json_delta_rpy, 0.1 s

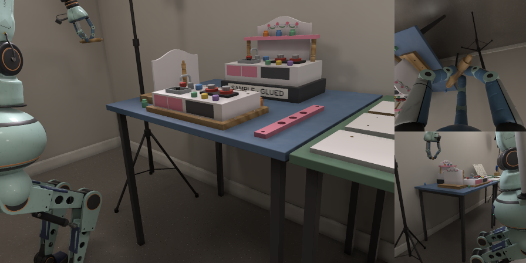R 435 79 1042, 20 -18 -96, 86 51 8, 15, tips 0 -16 146, 12 10 147, -10 10 147. Base. Camera -608 -1186 1060, 80 51 -32, 52 -85 -7

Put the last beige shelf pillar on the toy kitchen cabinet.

{"arm": {"grip": 0.00}, "base": {"forward": 0.0, "left": -5.4, "turn_left": -0.1}}
